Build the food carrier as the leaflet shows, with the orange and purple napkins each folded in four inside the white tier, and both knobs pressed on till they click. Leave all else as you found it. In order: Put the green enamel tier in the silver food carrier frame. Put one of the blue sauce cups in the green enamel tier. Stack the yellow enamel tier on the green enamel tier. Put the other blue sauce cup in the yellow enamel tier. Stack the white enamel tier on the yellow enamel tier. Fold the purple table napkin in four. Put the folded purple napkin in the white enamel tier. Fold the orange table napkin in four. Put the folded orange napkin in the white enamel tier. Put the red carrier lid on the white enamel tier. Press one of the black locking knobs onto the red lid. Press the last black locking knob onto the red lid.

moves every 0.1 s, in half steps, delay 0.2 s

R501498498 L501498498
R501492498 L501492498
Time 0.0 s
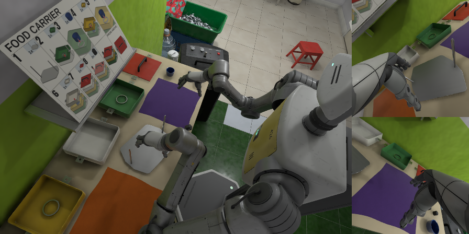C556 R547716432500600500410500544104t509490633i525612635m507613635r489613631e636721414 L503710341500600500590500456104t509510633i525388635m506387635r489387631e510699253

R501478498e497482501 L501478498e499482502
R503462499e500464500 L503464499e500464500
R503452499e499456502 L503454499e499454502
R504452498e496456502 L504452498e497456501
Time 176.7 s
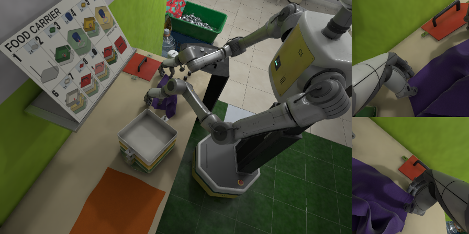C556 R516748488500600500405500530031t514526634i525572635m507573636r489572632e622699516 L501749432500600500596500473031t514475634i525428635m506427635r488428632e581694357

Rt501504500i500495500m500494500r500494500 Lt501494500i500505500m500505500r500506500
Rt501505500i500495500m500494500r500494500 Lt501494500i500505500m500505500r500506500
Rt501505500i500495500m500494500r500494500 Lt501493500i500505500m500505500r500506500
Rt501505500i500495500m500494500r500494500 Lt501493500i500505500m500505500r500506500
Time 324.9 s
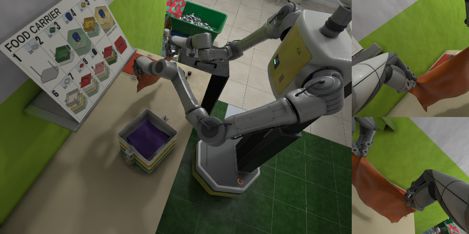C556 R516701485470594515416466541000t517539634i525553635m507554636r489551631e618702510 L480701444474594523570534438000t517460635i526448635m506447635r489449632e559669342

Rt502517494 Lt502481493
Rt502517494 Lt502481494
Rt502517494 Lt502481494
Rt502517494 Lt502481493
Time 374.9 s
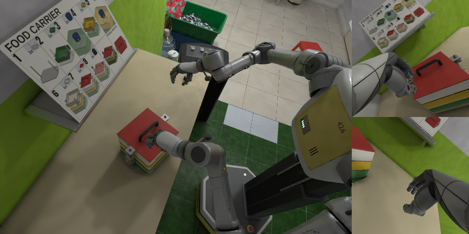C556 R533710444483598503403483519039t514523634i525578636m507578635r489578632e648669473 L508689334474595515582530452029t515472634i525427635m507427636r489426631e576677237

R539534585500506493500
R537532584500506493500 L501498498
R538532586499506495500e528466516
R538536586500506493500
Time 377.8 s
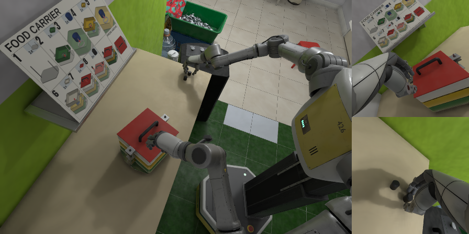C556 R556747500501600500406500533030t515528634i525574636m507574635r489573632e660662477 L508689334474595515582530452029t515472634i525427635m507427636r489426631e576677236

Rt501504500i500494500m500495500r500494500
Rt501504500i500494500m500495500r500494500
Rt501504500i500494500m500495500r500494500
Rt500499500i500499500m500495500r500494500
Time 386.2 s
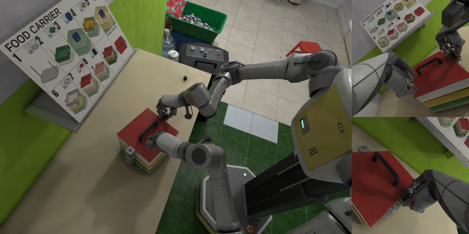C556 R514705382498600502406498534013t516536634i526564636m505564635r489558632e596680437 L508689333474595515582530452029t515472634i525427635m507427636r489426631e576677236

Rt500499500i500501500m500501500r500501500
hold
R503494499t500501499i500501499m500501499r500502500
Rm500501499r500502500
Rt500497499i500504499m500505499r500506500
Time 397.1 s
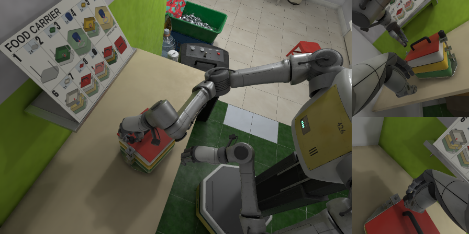C556 R479696339500600502401500513017t516534634i525567635m506567635r489562631e567661398 L543709330470595502595530491029t515472634i525427635m507427636r489426631e603703248

R500510493499498502500t497513496
R500502500t497512496
Rt497512496
R503498502t497512496
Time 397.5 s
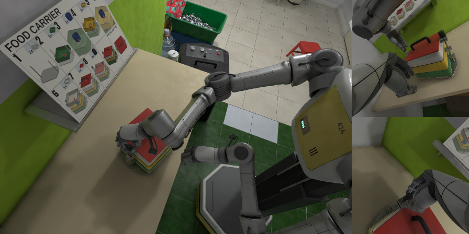C556 R478699336500600502401499513017t516534634i525567635m507567635r489562631e567661395 L543709330470595503595530491029t515472634i525427635m507427636r489426631e603703248

Rt497512496
R502502504501502503500t497512497
R504506505500502504500t497512497
R504510505t497512497
R502512504t497513496
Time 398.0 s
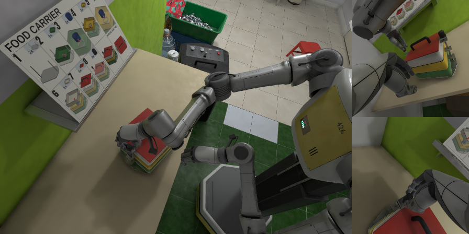C556 R478700337498600502401498513017t516534634i525567635m507567635r489562631e568662395 L543709330470595503595530491029t515472634i525427635m507427636r489426631e603703248

R502512501t497513496
R503510499t497513496
Rt497512496
Rt497512496
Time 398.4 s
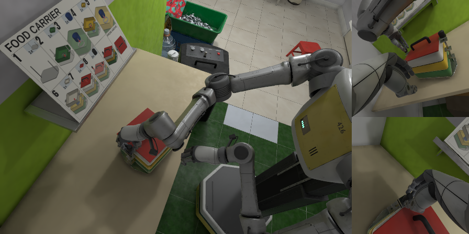C556 R478703337498600501401498513017t516534634i525567635m507567635r489562631e569664395 L543709330470595503595530491029t515472634i525427635m507427636r489426631e603703248

Rt497512496
Rt497512497
Rt497512497
Rt496512497
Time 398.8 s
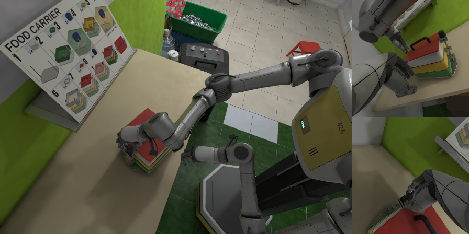C556 R478703337498600501401498513017t516534634i525567635m507567635r489562631e569664395 L543709330470595503595530491029t515472634i525427635m507427636r489426631e603703248

R502498504t497513496
Rt497513496
Rt496513496
Rt496512496
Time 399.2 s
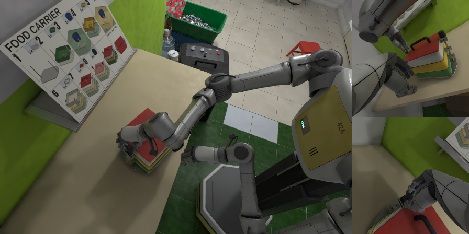C556 R478703337498600501401497513017t516534634i525567635m507567635r489562631e569664395 L543709330470595503595530491029t515472634i525427635m507427636r489426631e603703248

Rt496512496
Rt496512496
R503502502t498524491i498485494m499493497
R503508502t501539482i497476490m499488495
R503514502t503545476i497473487m499485493e500498500
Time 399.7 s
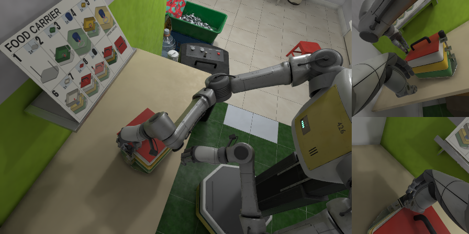C556 R478704337498600501401497513017t516534634i525567635m507567635r489562631e569664395 L543709330470595503595530491029t515472634i525427635m507427636r489426631e603703248

R503518502t502542479i497474488m499486494
R502522504t502542479i497473488 L502500501
R502526504t503544476i500471486m500485493
R501528505t506545475i500472488m500486494
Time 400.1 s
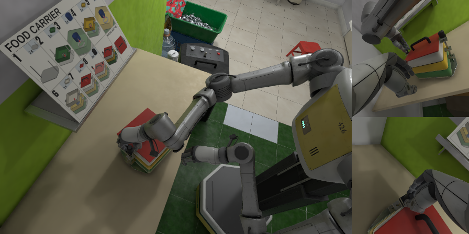C556 R478705337497600501401497513015t516536633i522567635m505566635r489562631e569664395 L543709330470595503595531491029t515472634i525427635m507427636r489426631e603702248

Rt506544475i495474488
Rt506544475
Rt506544475
Rt506543476
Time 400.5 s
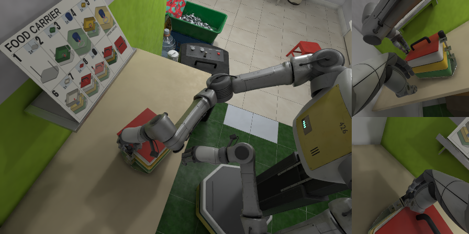C556 R479706337496600501401496513012t517537633i527565635m505566634r489562631e569664395 L544709330470595503595531491029t515472634i525427635m507427636r489426631e603702248

R498518503t506543476
R498508503t506543476
R498498503t506543476
R499492502t506543476i492476489
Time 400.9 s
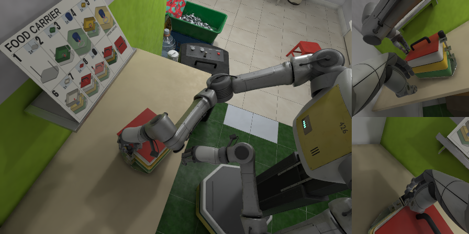C556 R479706337497600501401497514011t517538632i529564635m505566634r489562631e569664395 L543709330470595502595531491029t515472634i525427635m507427636r489426631e603702248

R501490503t506543475
Rt506544475
Rt506544475
Rt506543475i490480490
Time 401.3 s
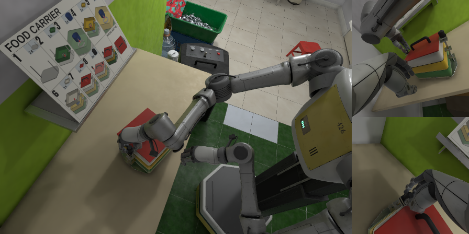C556 R479705337498600501401498514010t517538633i532562634m505566634r489562631e569664396 L543710330470595503595530491029t515472634i525427635m507427636r489426631e603703248

Rt506543475m501485493
Rt503523491i493489496m500492497
Rt500499500i499500500m500499500
Ri500500499m499500500r500501500
Ri501500499m500501499
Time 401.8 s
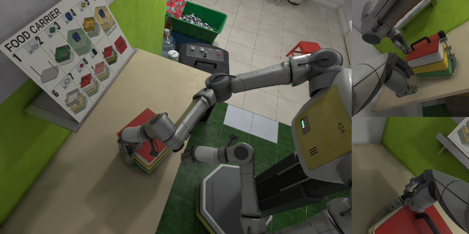C556 R479705337498600502401498513012t516537633i532563635m505567635r489562631e569664396 L543709330470595503595530491029t515472634i525427635m507427636r489426631e603703248

R502492501t500501499r500502500
Rt500501499i499501500m500502499r500502500
Rt500497499i499506500m500505500r500507500
R502498501t499492501i496512501m501509501r500512500
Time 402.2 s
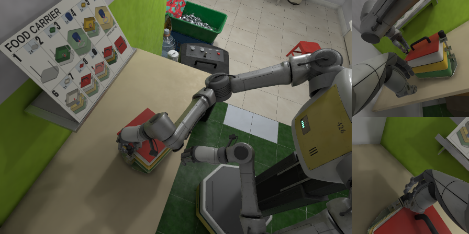C556 R478704337498600501401497513016t516534633i533564634m505568634r489564631e569664396 L543709330470595503595530491029t515472634i525427635m507427636r489426631e603703248

Rt498490501i494512501
Rt499494501i496506501m501503500
Ri496501501
Rt500501500m500498500
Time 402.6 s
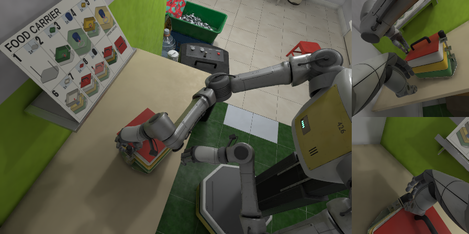C556 R478704337498600501401497513035t514525634i527576635m506577635r489575631e569664396 L543710330470595503595530491029t515472634i525427635m507427636r489426631e603703248

R505484503t500499500i498502500m500501500r500503500 L512508500
R506458506 L528524500
R516438521501500503500 L546540496e534512485
R533432542501498505500 L559550494e544512479
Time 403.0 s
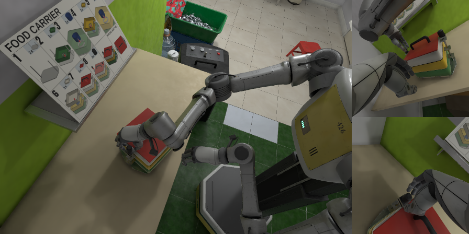C556 R479701338498600501401497513036t514525634i525577635m506577635r489578632e568663397 L546712330470595502595530491029t515472634i525426635m507427636r489426631e606704247

R547438562500498507500 L560552495e549512480
R554448575500498507500 L551546499e541510484
R557464581501498505500 L537538500e530508487
R559482587501500505500 L524526498e518504492
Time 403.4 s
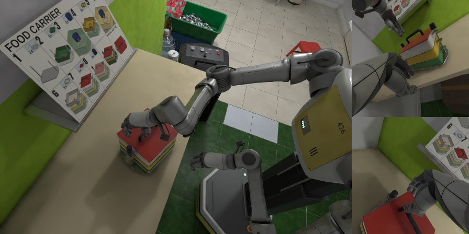C556 R487687350491600502401491512037t514524634i525578635m506577635r489578632e571663412 L558723329469595503595531491029t515472634i525427635m507427636r489426631e616706243

R560496588501500505500 L514514499
R561500586501498505500e557516590
R561502586500498507500e562512589 L503500499
R561502586500498507500e568512586
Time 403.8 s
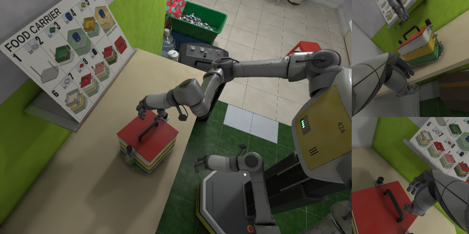C556 R500685368486599502402486511037t514524634i525578635m506577635r489578632e582668432 L561727329470595503595531491029t515472634i525426635m507427636r489426631e619707242

R561502586500498507500e573508581
R561502586501500505500e579502580
R561504586501500505500e585500577
R561506586500498507500e593496574
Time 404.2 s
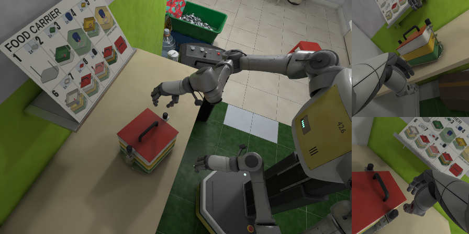C556 R514685390479598502403479510037t514524634i525578635m506577635r489579632e599670451 L561727329470595503595530491029t515472634i525426635m507427636r489426631e619707241

R560510585500498507500e599490573
R558512584500498507500e603482566
R553512577500500507500e598480554
R546510564501500505500
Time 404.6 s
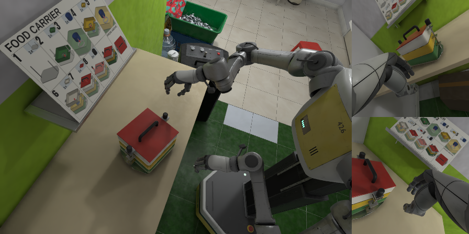C556 R527687409473596502404473509037t514524634i525578635m506577635r489579632e621667467 L561727329470595502595530491029t515472634i525426635m507427636r489426631e619707242

R537508549501500505500
R523504532
R513502517
hold
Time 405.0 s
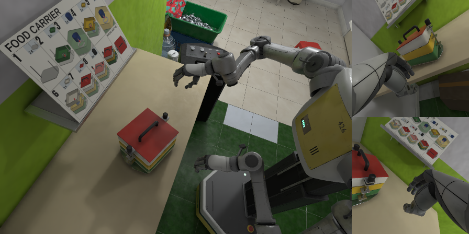C556 R533689419470595502405470509037t514524634i525578635m506577635r489578632e637664474 L561727329470595502595530491029t515472634i525427635m507427636r489426631e619707241

hold
hold
hold
hold
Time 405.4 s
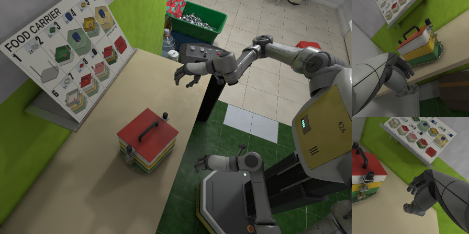C556 R533689419470595503405470509037t514524634i525578635m506577635r489579632e638663475 L561727329470595502595530491029t515472634i525426635m507427636r489426631e619707241

R502498497
hold
R502498497
hold
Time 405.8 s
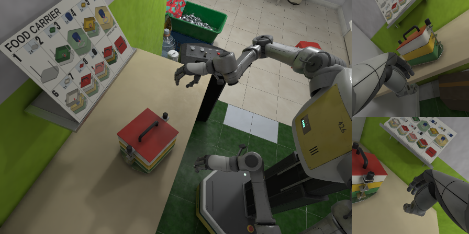C556 R533689419470595503405470509037t514524634i525578635m506577635r489579632e638663474 L561727329470595502595530491029t515472634i525426635m507427636r489426631e619707242

hold
hold
hold
hold
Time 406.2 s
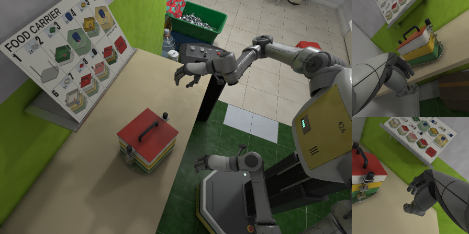C556 R533689419470595503405470509037t514524634i525578635m506577635r489579632e638663474 L561727329470595502595530491029t515472634i525426635m507427636r489426631e619707242

done
